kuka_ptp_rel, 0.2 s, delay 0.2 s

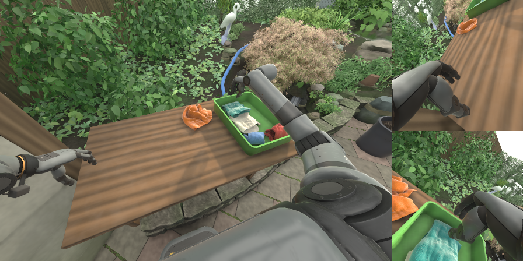R joints 30 57 -11 81 53 -57 8, 699 -477 163, 20 0 -98, 98 0 20, 34, tips 17 21 124, 26 72 125, 6 72 125, -15 73 121. L joints 81 110 -101 134 94 -28 -5, 471 301 123, 1 0 -100, -76 65 -1, 69, tips 16 -4 124, 27 -90 125, 6 -90 125, -16 -90 121. Torso joints 606. Base. Camera 125 -26 580, 64 -23 -73, -33 -94 0

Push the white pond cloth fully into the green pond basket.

R: PTP_REL {A1 -1.45, A2 1.81, A3 1.34, A4 0.36, A5 2.46, A6 -2.00, A7 -1.53}
R: GRIP(28.4)
R: SET_thumb({thumb_x -0.1, thumb_y 5.1, thumb_z -0.5})
R: SET_index({index_x 0.2, index_y -3.6, index_z -0.5})
R: SET_middle({middle_x 0.0, middle_y -2.4, middle_z -0.5})
R: SET_ring({ring_x -0.1, ring_y -2.6, ring_z 0.0})
L: PTP_REL {A1 0.00, A2 -0.04, A3 0.00, A4 -0.01, A5 -0.04, A6 -0.01, A7 0.05}
L: GRIP(70.0)
